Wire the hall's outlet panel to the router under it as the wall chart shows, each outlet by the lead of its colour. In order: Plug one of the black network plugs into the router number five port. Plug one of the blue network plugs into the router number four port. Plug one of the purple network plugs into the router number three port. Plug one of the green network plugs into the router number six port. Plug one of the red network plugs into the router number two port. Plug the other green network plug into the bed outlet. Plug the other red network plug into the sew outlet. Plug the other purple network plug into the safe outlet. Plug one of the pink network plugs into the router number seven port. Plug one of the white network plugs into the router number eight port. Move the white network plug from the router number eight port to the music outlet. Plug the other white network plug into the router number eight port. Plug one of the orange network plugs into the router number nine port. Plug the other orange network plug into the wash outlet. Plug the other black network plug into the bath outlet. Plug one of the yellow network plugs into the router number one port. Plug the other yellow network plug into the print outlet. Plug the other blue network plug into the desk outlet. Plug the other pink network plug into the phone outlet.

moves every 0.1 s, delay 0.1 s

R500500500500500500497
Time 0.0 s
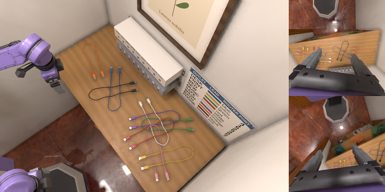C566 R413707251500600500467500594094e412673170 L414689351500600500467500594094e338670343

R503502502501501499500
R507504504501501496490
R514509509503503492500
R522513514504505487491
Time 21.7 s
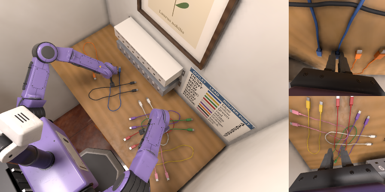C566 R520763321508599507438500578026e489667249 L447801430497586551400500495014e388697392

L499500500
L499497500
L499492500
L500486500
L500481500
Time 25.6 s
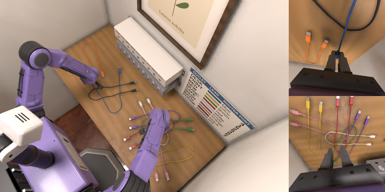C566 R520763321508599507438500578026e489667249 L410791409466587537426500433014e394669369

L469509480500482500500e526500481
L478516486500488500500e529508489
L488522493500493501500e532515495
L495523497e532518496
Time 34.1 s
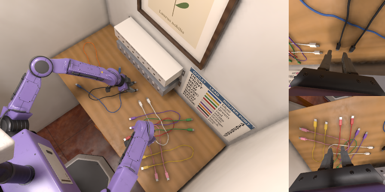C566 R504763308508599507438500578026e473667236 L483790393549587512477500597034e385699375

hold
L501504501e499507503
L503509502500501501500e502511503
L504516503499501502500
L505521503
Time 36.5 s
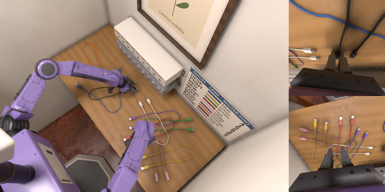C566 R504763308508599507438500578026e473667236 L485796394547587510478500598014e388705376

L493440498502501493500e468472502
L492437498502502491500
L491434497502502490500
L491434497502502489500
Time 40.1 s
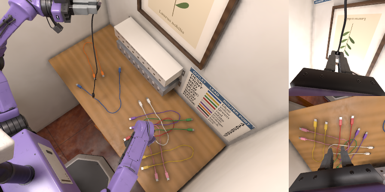C566 R504763308508599507438500578026e473667236 L460626387599509506494500600014e345676367

hold
hold
hold
hold
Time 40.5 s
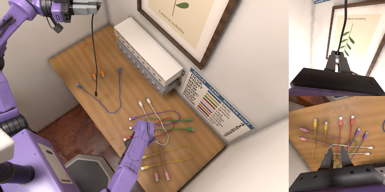C566 R504763308508599507438500578026e473667236 L461626387599509506494500600014e345676367

hold
hold
hold
hold
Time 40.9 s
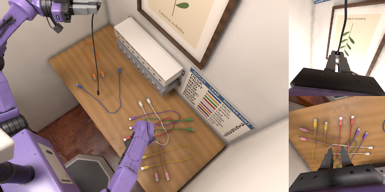C566 R504763308508599507438500578026e473667236 L461626387599509506493500600014e345676367

hold
hold
hold
hold
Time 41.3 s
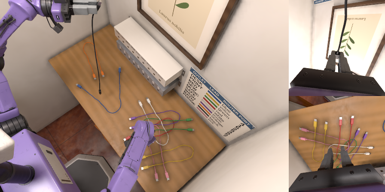C566 R504763308508599507438500578026e473667236 L461626387599509506494500600014e345676367

hold
hold
hold
hold
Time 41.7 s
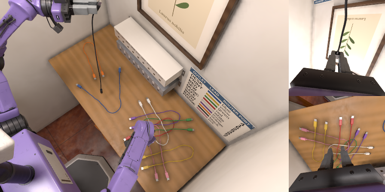C566 R504763308508599507438500578026e473667236 L461626387599509506494500600014e345676367

hold
hold
hold
hold
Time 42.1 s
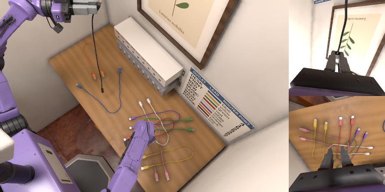C566 R504763308508599507438500578026e473667236 L461626387599509506494500600014e345676367

hold
L497500503
L493500506500498500500
L486500513500497500500
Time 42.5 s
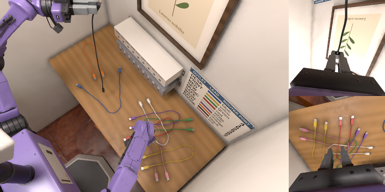C566 R504763308508599507438500578026e473667236 L460626387599509506493500600014e345676367

L481500517500495500500e490507503
L477500521500494500500e490510505
L475500522500494500500e490511506
L474500524500493501500e491511506
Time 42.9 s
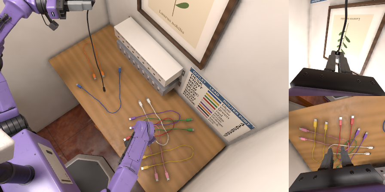C566 R504763308508599507438500578026e473667236 L455626393599508512488500599014e341678368

L472500526500493501500e491512507
L467500531500491500500e489512506
L462499535500490500500e487514505
L455499541500489500500e487515505
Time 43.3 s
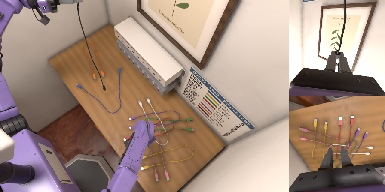C566 R504763308508599507438500578026e473667236 L445626402598509520480500598014e338683370

L451499544500488500500e487514504
L449500547500487500500e489514505
L448500546500487500500e490512503
L449500547500487500500e491509502
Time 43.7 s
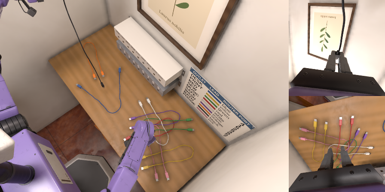C566 R504763308508599507438500578026e473667236 L428626417594508534466500594014e333688372

L450500545500487500500e492505500
L454499541500488500500e495503500
L458499537500489500500e499504501
L465499531500491500500e501502502
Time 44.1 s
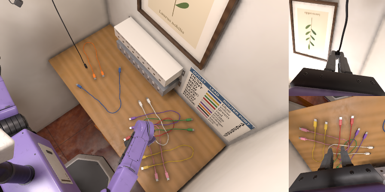C566 R504763308508599507438500578026e473667236 L411626434588509547452500588014e330690373

L471500527500492501500
L474500524500493500500
L474500522500493500500
L476504520500494500500
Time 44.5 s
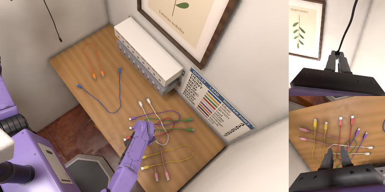C566 R504763308508599507438500578026e473667236 L399626444582509556444500583014e331691373

L480511516500494500500
L488524510
L494536504
L499546499500499500500
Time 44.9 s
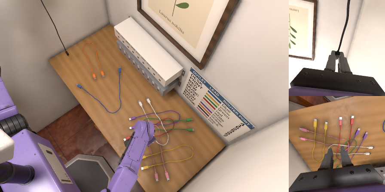C566 R504763308508599507438500578026e473667236 L392630450578509562438500579014e328693373

L503551495
L507553489499500502500
L510553484498501503500
L516553476496501505500
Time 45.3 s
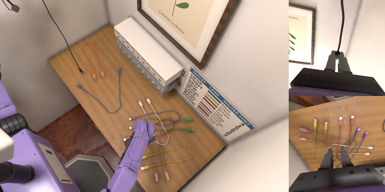C566 R504763308508599507438500578026e473667236 L392647449577509563437500578014e319708374

L519549472494501506500
L515534477
L508517488497501504500
hold
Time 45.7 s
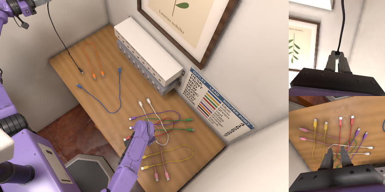C566 R504763308508599507438500578026e473667236 L398664441577516562437500578014e314720373

hold
L500500500500500500500
hold
hold
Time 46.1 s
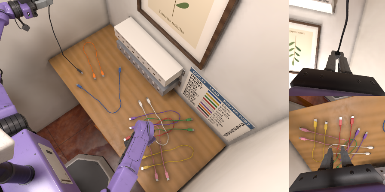C566 R504763308508599507438500578026e473667236 L398665440577518561438500578014e314719373

hold
hold
hold
hold
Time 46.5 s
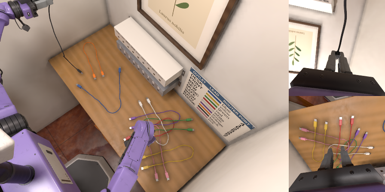C566 R504763308508599507438500578026e473667236 L398665440577518561438500578014e314720373

L509517486498500503500
L518535473495500506500
L526548464493500508500
L528551463492500509500
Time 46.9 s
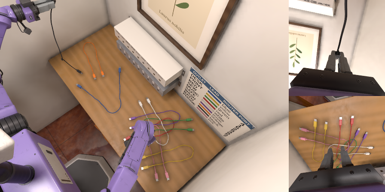C566 R504763308508599507438500578026e473667236 L401670436576521561438500578014e314722372

L530551464492500510500
L531551465492500509500
L533550467493501509500
L534550467493501509500
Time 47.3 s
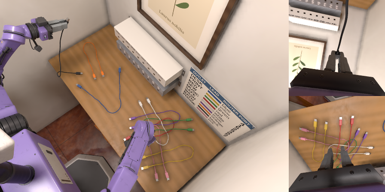C566 R504763308508599507438500578026e473667236 L411688423573535559437500578014e312726372

L535550468493501509500
L535550468493500508500
L536550471493500508500
L537550474493500508500
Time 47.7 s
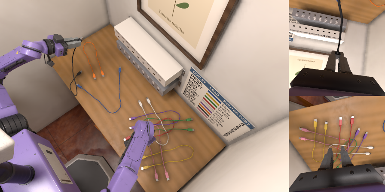C566 R504763308508599507438500578026e473667236 L423706412569547555437500578014e314723373

L540550479493500509500
L542550483493501508500
L543550487493501508500
L544550489493501508500e542474514
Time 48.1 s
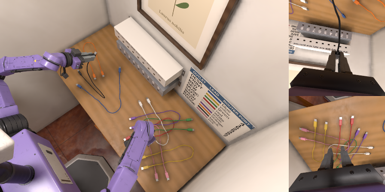C566 R504763308508599507438500578026e473667236 L437724404563559551437500578014e322714377

L544549492493500508500
L544549494493500509500
L543549500492500510500
L543549505491500510500
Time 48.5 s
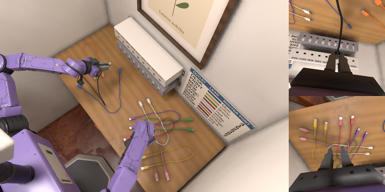C566 R504763308508599507438500578026e473667236 L453742400556569545437500578014e338705381

L543549510491500510500e561496504
L542548513491501511500e562504502
L541546515491501510500e560510499
L539542517493500508500e556514496
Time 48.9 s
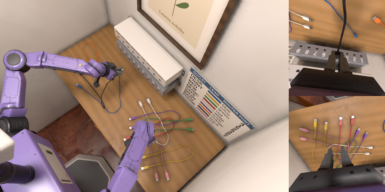C566 R504763308508599507438500578026e473667236 L468760403546581537437500578014e360702383

L534534518495500504500e546517495
L528526518498500502500e536518495
L520516515
L513508510
